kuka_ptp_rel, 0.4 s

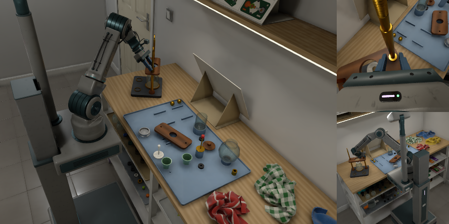R joints -32 42 22 89 -58 75 -51, 547 298 207, 43 -52 -74, -77 -64 0, 34. Torso joints 601. Base. Camera -140 -964 1024, 43 65 -63, 86 -51 7

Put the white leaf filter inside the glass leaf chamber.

PTP_REL {A1 -1.86, A2 -2.04, A3 1.10, A4 -1.53, A5 2.08, A6 3.79, A7 -1.15}
